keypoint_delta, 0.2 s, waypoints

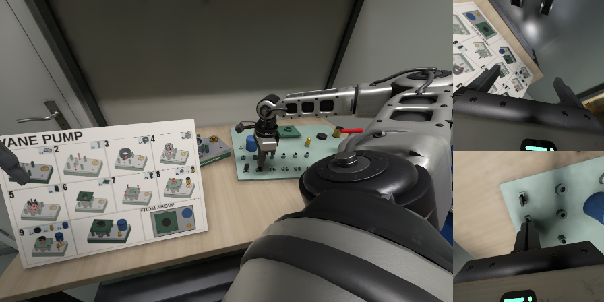R 125 381 453, 0 100 0, -6 0 100, 3. L -309 148 104, 0 100 0, -62 0 -79, 110. Base. Head -52 36. Camera 437, 0 59 81, 100 0 0

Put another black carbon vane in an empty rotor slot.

R499479500499499506499499497 B500500500 E500500
